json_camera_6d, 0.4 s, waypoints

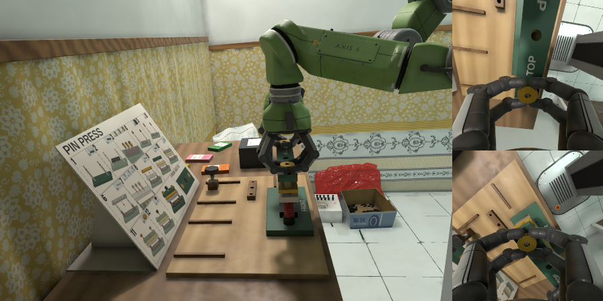R 147 -9 861, 8 95 31, 77 14 -63, 5, tips 18 -12 131, 18 10 130, -18 8 129, -18 -9 130. L 127 45 713, 8 95 31, 100 -8 -3, 4, tips 19 10 129, 18 -10 130, -18 -9 129, -18 10 130. Base. Camera 420, -9 -95 -31
{"right": {"position": [0.147, -0.009, 0.861], "rotation": [0.639, -0.288, 0.714, 0.765, 0.140, -0.628], "gripper": 0.005, "thumb": [0.018, -0.012, 0.131], "index": [0.018, 0.010, 0.130], "middle": [-0.018, 0.008, 0.129], "ring": [-0.018, -0.009, 0.130]}, "left": {"position": [0.127, 0.045, 0.713], "rotation": [0.007, -0.309, 0.951, 0.997, -0.076, -0.032], "gripper": 0.004, "thumb": [0.019, 0.010, 0.129], "index": [0.018, -0.010, 0.130], "middle": [-0.018, -0.009, 0.129], "ring": [-0.018, 0.010, 0.130]}, "base": [0.000, 0.000, 0.000]}

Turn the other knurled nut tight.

{"right": {"position": [0.148, -0.008, 0.861], "rotation": [0.993, -0.054, -0.109, -0.087, 0.318, -0.944], "gripper": 0.000, "thumb": [0.018, -0.008, 0.128], "index": [0.018, 0.008, 0.130], "middle": [-0.018, 0.007, 0.129], "ring": [-0.018, -0.007, 0.129]}, "left": {"position": [0.127, 0.045, 0.714], "rotation": [0.826, -0.239, 0.511, 0.558, 0.210, -0.803], "gripper": 0.001, "thumb": [0.019, 0.009, 0.129], "index": [0.018, -0.008, 0.129], "middle": [-0.018, -0.007, 0.128], "ring": [-0.018, 0.007, 0.129]}, "base": [0.000, 0.000, 0.000]}
